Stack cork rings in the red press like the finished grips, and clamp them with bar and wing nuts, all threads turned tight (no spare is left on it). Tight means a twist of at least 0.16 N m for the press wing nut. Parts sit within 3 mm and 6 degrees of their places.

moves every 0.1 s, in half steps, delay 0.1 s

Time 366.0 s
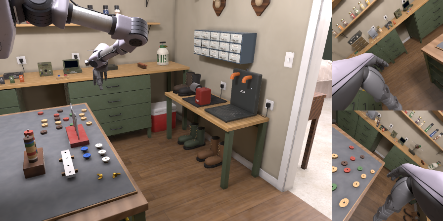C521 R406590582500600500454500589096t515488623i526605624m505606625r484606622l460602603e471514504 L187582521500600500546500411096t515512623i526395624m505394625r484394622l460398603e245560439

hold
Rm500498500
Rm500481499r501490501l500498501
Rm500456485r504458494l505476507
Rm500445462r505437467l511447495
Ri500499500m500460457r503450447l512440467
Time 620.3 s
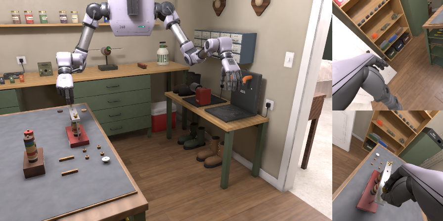C521 R380599542500600500530500405005t516535624i521555625m505556625r488543556l472540551e358571642 L579582553500600500479500598096t515512623i526395624m505394625r484394622l460398603e543560647

R500496502
R502500502
R502506500
R500510500
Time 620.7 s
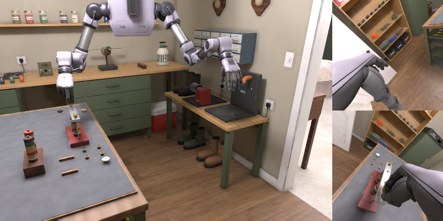C521 R381599542500600500530500405005t516535624i521554625m505556625r488543556l472540551e358571643 L579582553500600500479500598096t515512623i526395624m505394625r484394622l460398603e543560647

hold
hold
hold
R500500500
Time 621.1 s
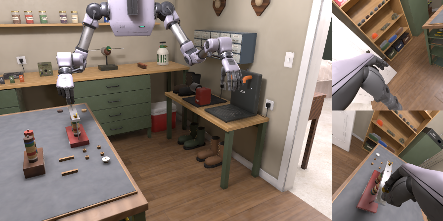C521 R381600542500600499530499405005t516535624i521554625m505556625r488543556l472540551e358571643 L579582553500600500479500598096t515512623i526395624m505394625r484394622l460398603e543560647

R500494498
R498496498
R498500498
R498506498
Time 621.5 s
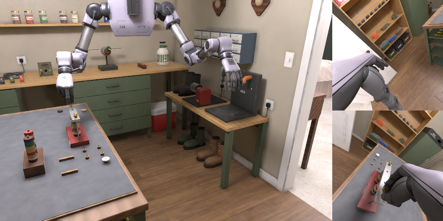C521 R380599542500600500530500405005t516535624i521554625m505556625r488543556l472540551e358571642 L579582553500600500479500598096t515512623i526395624m505394625r484394622l460398603e543560647

R500508498
R500508500
hold
hold
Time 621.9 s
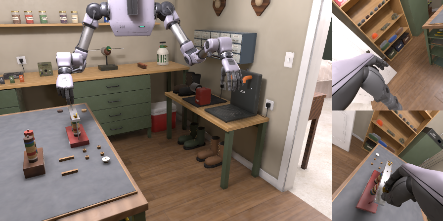C521 R380600542500600500530500405005t516535624i521554625m505556625r488543556l472540551e358571642 L579582553500600500479500598096t515512623i526395624m505394625r484394622l460398603e543560647

R500500502
R498494504
R498496504
R498500504
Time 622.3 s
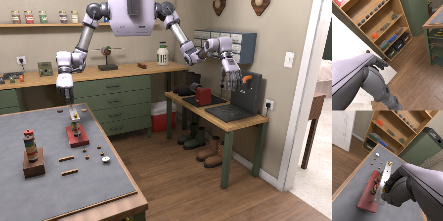C521 R380599542500600500530500405005t516535624i521554625m505556625r488543556l472540551e357570642 L579583553500600500479500598096t515512623i526395624m505394625r484394622l460398603e543560647

R500506502
R500510500
hold
hold
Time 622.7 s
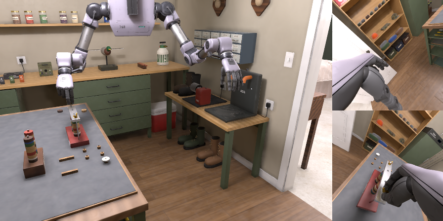C521 R380600542500600500530500405005t516535624i521554625m505556625r488543556l472540551e357571643 L579582553500600500479500598096t515512623i526395624m505394625r484394622l460398603e543560647

hold
R500506500
R500512500
R500514502
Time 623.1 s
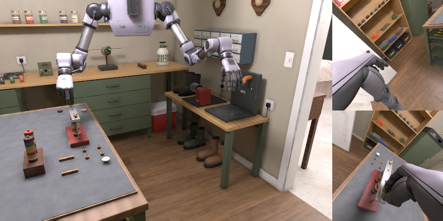C521 R380602542500600500530500405005t516535624i521554625m505556625r488543556l472540551e358571643 L579582553500600500479500598096t515512623i526395624m505394625r484394622l460398603e543560647

R500514502502506500500
R500510500502538500500t499513496i500497499m500490495
R502502498500570500500
R502500498500586500500
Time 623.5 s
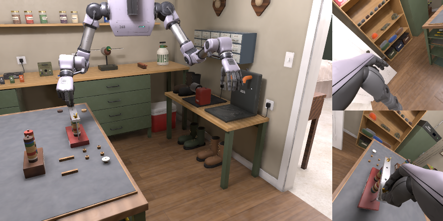C521 R380603542500600500503500400005t514535624i521554625m505556625r488543556l472540551e368575644 L579582553500600500479500598096t515512623i526395624m505394625r484394622l460398603e543560647

R500502496500586500500
R500502496500590502500
R500500496500590502500
R498500498500590502500t502515495i500499500
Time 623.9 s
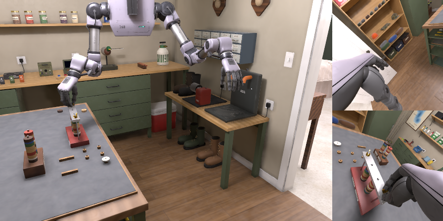C521 R380603541501600500442500418006t513534624i521553625m505556625r488543556l472540551e388577640 L579582553500600500479500598096t515512623i526395624m505394625r484394622l460398603e543560647

R498500498500590502500
R498502498502590500500
R496500498502580500500t501511496m500492496
R498494498500534502500t500504499i500499500m500497499
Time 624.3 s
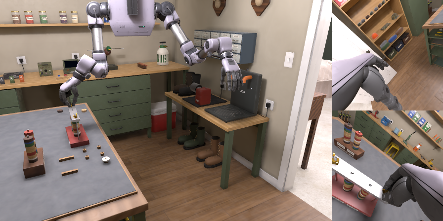C521 R379603541501600500405501470006t514534624i521553625m505557625r488543556l472540551e398574628 L579582553500600500479500598096t515512623i526395624m505394625r484394622l460398603e543560647

R502486500500478502500t500499500i500501500m500501500
R502478500500430500500
R504474500500402500500t500499500i500501500m500500499
R504480504500392500500t500498500i500501500m500501500
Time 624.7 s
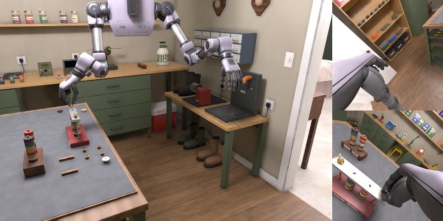C521 R379599541500600500426500433008t514533624i521556626m505558625r488543556l472540551e394576635 L579582553500600500479500598096t515512623i526395624m505394625r484394622l460398603e543560647

R505486506500386500500t500496500i500503499m500503500
R501492506500382498500t500494500i501509500m500507500r500499503l500499503
R501496506500380498500t501496500r500499505l501498505
R500498504500384498500t501499500r500499505l501498506
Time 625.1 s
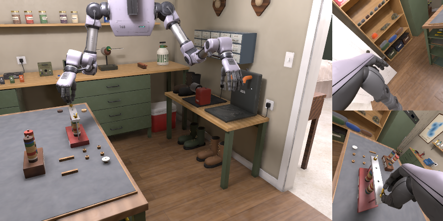C521 R380598542499600501502501400020t514528624i522563625m505564625r488542559l473539554e368574643 L579583553500600500479500598096t515512623i526395624m505394625r484394622l460398603e543560647

R498498504500382498500i500502500r500499506
R496498504502382498500r500499505l500500503
R496498504502384498500r500499504l500500502
R498498502502382496500
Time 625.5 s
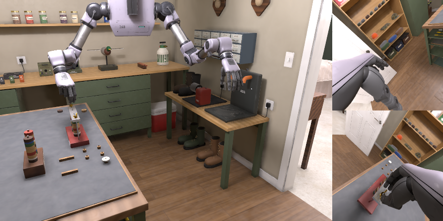C521 R380598543498600500578502438021t515529624i522565625m505565625r489540565l473538559e344562634 L579583553500600500479500598096t515512623i526395624m505394625r484394622l460398603e543560647

R496498502502384496500
R496502502502398498500
R496510502502412498500t500501500i500498500m500499500
R498518500502440498500t500504500i500495500m500495500
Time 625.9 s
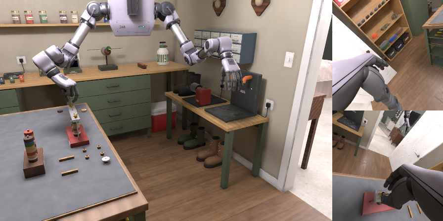C521 R379599544499600499600501510021t515529624i522564625m505565625r489540566l473538559e351559618 L579582553500600500479500598096t515512623i526395624m505394625r484394622l460398603e543560647

R498522500502470500500
R500518502502492500500t500504500i499495500m500495500
R500510500502514500500t500504500i500495500m500495500
R502504500500552502500i499495500m500495500
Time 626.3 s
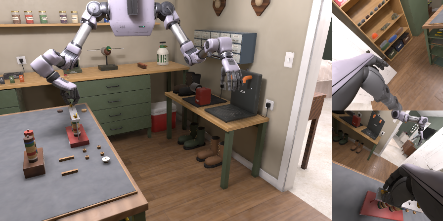C521 R379602544500600500598500518010t515533624i521558626m505558625r489540566l473538559e354560615 L579582553500600500479500598096t515512623i526395624m505394625r484394622l460398603e543560647

R504500500500586502500t500498500i499494500m500499500
R504500502500600500500i499494500
R502500498500604498500t501506498i500498498m500496498
R502500496498604498500t502513497i500497498m500492497r500500497l500500498
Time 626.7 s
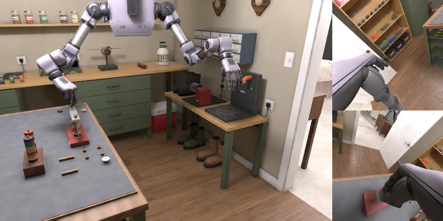C521 R380602543500600501587501450009t514532624i521553626m505559626r489540566l473538559e345562632 L579582553500600500479500598096t515512623i526395624m505394625r484394622l460398603e543560647

R502500496498602500500t503517495i500496497m500491496
R502500496498602500500t502514496r500500497l500500497
R502500496498604500500t501513496m500491496r500500497
R502500496498604502500l500500498
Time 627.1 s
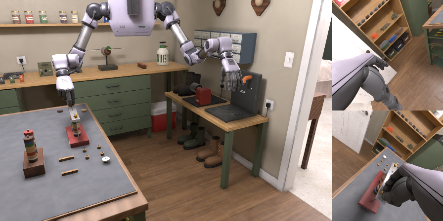C521 R380602543501600501527500404005t515535624i521552624m505558626r489540562l473538556e359571643 L579583553500600500479500598096t515512623i526395624m505394625r484394622l460398603e543560647

R501502494500602502500r500500497l500500498
R499502494500604502500
R500502496500606502500r500501497l500501498
R498502496502602502500
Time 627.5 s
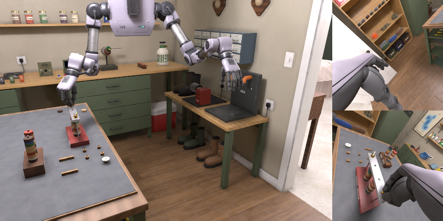C521 R380602542501600500452500412004t515535624i521551624m505557625r489540559l473538554e385577641 L579582553500600500479500598096t515512623i526395624m505394625r484394622l460398603e543560647

R498502496502604502500i500498499r500501498l500501498
R496502496502602502500
R496502496502596502500
R498502498500562502500r500501499l500501499
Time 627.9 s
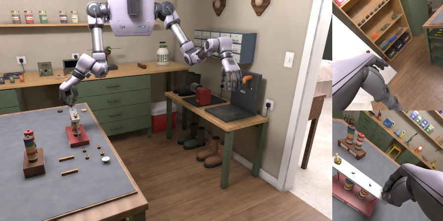C521 R379602541501600500405501469004t515535624i521551624m505557625r488541557l473539552e398574628 L579582553500600500479500598096t515512623i526395624m505394625r484394622l460398603e543560647

R498502500500520502500
hold
R500502498
R500502498502496500500t501510497i500499500m500494497
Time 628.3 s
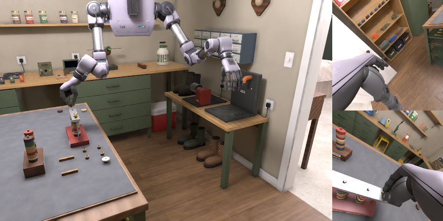C521 R379602541500600499402500478004t515535624i521551623m505557625r488542556l472540551e399573626 L579582553500600500479500598096t515512623i526395624m505394625r484394622l460398603e543560647

R500500500502480500500t500503499i500499500m500498499
R502496500502458500500t500499500i500501500m500501500
R502486500502428500500
R504480502500402500500t500499500i500502500m500501500
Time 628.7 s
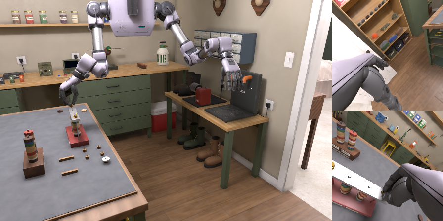C521 R379601541500600500414500449005t515535624i521552624m505558625r488542556l472540551e397575632 L579582553500600500479500598096t515512623i526395624m505394625r484394622l460398603e543560647

R504480504500388500500t500498500i500503500m500503500r500500501l500500501
R505486506500386500500t500494500i501510501m500506500r500499505l500499504
R502492504500384498500i501511501m500506500r500499505l500499504
R501496506500384498500t500497500i501509501r500499505l500499505
